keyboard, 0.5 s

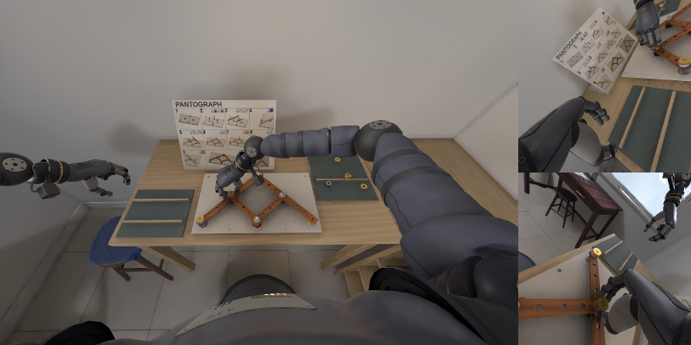R -106 570 335, 1 100 0, -96 0 -27, 18, tips 16 31 123, 23 64 125, 5 64 124, -10 40 59, -21 40 54. L -475 489 311, 0 100 0, -56 0 -83, 41, tips 15 -19 124, 24 -75 125, 6 -75 125, -10 -40 65, -21 -39 59. Base. Head -9 53. Camera 640, 0 80 61, 100 0 0

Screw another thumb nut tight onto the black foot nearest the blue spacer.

R> d1 s2 e28 x15 ring 0 1 -2 little 0 1 -1
